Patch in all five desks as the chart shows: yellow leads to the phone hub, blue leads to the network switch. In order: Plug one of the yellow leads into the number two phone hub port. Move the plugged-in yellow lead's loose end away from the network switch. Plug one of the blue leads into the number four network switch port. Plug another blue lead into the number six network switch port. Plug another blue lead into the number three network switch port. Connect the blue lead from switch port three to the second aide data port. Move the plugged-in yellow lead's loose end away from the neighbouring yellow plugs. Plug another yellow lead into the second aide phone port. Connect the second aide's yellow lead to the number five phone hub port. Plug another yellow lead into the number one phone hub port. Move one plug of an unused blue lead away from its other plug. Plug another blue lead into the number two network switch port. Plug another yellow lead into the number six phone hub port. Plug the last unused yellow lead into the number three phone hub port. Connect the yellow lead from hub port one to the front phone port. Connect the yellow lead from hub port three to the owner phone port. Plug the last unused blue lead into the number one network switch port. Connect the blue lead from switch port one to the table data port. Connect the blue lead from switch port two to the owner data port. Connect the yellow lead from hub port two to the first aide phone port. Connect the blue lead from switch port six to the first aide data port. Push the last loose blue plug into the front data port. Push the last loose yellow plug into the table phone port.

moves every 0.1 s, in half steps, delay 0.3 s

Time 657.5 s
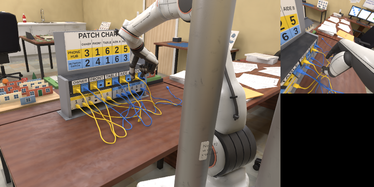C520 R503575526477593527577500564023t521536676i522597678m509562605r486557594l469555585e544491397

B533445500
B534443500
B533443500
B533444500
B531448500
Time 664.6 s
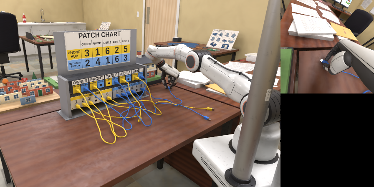C520 R553619611498598520600500508001t522551675i523582677m509564589r486560580l469559572e570550500

R502474499i506468485r500501500
R502466499t504533486i506467485r500501499l500500499
R503476497m500500499
hold
hold
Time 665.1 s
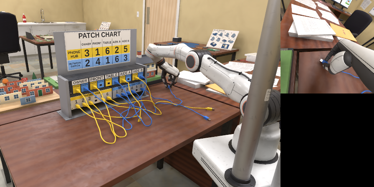C520 R553615611498598520600500507000t522552675i523581676m509564590r486561581l469559573e571549500

hold
R502510499
R502520499
R500524498
R500516498t505535485i505469485r499500499
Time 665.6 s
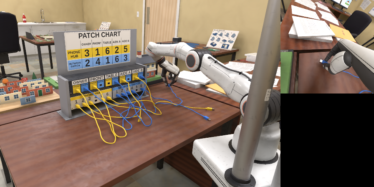C520 R553616611499598520600500507000t521551675i524580676m509564589r486561580l469559572e571549500

R500508498
hold
R502502499
Rt506534485
Rt505526490i503476490
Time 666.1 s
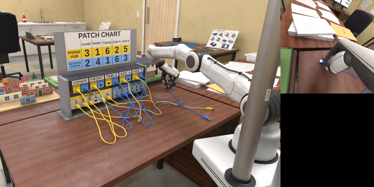C520 R553619611499598520600500507000t521552675i525580677m509564589r485561579l469559572e570550500

R502500499t501509497i500492497
R502496499t500499500i499500500
Rt500499500i498501500
R502496499t500498500i500501500
R502486499t500498500i500502500
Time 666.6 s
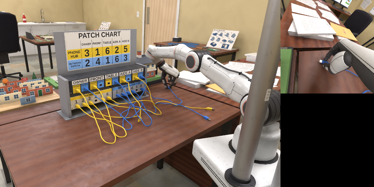C520 R553618611499598520600500507001t521551675i525581677m509564589r485561579l469559572e570550500

R502474499t500493500i499506500m500499502r500499502l500499502
R500470498t501487501i498514501m500500503
R501474496i497511501m500497511r500497508l501497507
R502484499i498508501m500499512r500498506l501499505
R502492499t500498500m500499511l502498508
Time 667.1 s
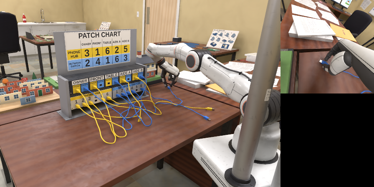C520 R553614611498598520600500507016t521540676i524592678m509563591r485560581l468558574e571550500

Ri499501500m500501506r500500503
Rr500500503l501498504
R503498497t500503501i499497500m500500502r500499506l501500503
R505502497500498500500t500501500i500498499m500500501r500499504
R507506496500496500500m500500499r500500502l501501500
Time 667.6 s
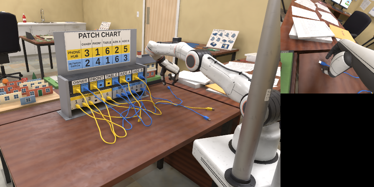C520 R553612611499598520600500507022t522536676i522597678m509562604r486558590l469555583e571550500

R509506496500494500500t499500500i500499500m499500501r500500501l500500501
R509504496502494500500t500501500i500499500m499500500r500501500l500500499
R509506496500494500500m500500499r500500499
R505506497
R502506499i499501500m500500501r500500501l501500501
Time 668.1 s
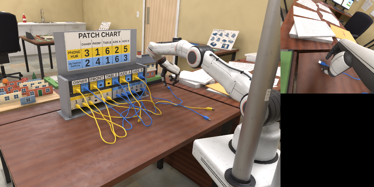C520 R555614610498598520599500512019t521538677i522594678m509561605r486557593l469555584e572543498

R502508499i499501500m500500501r500500501l501500500
R502508499m500500499r500501500
R502508499r500500499l500500499
R502508499l500500499
R502508499r500500499
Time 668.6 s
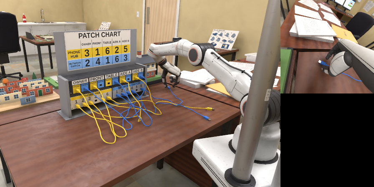C520 R555617610498598519599500513019t521538676i521595678m509562604r486558593l470556584e572542498

R502506499l501500499
R500506498
R502498499
hold
hold
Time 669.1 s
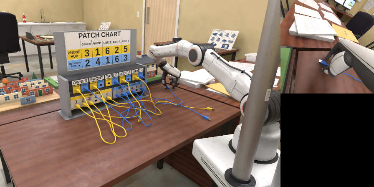C520 R555619610498598520599500513018t522539676i521595678m509562603r486557591l470556583e572543498

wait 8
R500502498t500504499i500496499m500500499
R500504498t500508498i501492498m500500496r500501497l500501497
Rt501513497i502488497m500500495r500500496l501501496
Rm500500495r500500496
Ri501494499m500500496r500501496l501501497
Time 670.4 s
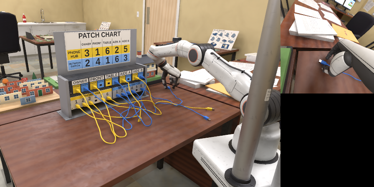C520 R555619610498598520599500513014t522541676i522591677m509562602r486558591l470556582e572543498

R502500499t500504500i500497500m500500496r500501496l500501497
R502502499502504500500i500497500m500500496r500501496l500501497
R502504499502506500500t500505499i500496499m500500496r499501496l500501497
R502506499500504500500t500506499i500494499m500501496r499501496l500501497
R502510499t501506499l500501497
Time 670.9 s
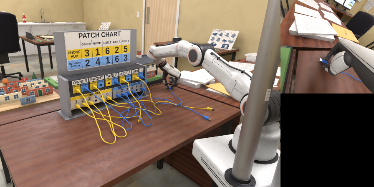C520 R555619610498598520599500511001t522550674i523583676m510562594r486558584l470558576e572543498

Rt501506499i501494499m500501498r500502498l500501498
Rt501507498i501493498m500501498r500502498
hold
hold
R502500499t502517495i503484494m500500501r500500501l501499501
R502488499t504529489i505472488
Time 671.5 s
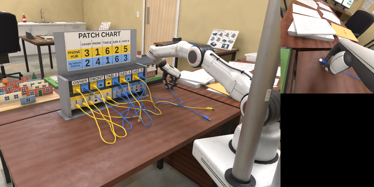C520 R555619610498598520599500510001t522551674i523582676m510564589r486561579l469559572e572544499

R502474499t504532487i506470486
R502464499i506469486r499501499l500501499
R503476497t504531487i506469486m499500500
hold
Rm500501499
hold
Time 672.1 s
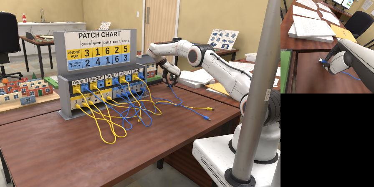C520 R555614610498598520600500510000t522553675i523581676m510563590r486561580l469559573e572543498

R500498498
R500508498
R500520498t505533486
R502524499
R502518499
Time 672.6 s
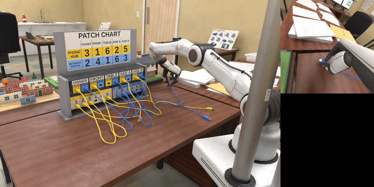C520 R555614610498598520600500510000t521552675i523581676m510564589r485561580l468560572e572543498

R502508499
hold
hold
R502498499t502517494i502484494
Rt500499500i500499500
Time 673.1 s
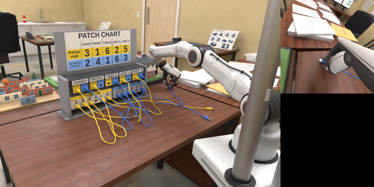C520 R555619610498598520600500510000t522552675i523581676m510564589r485561580l468560572e572544499

Ri500501500
R500496498t500499500i500501500
R500486498t500499500i500502500
R500474498t500498500i500502500
R502468499t500488501i499512501m500498506r500497504l501497503
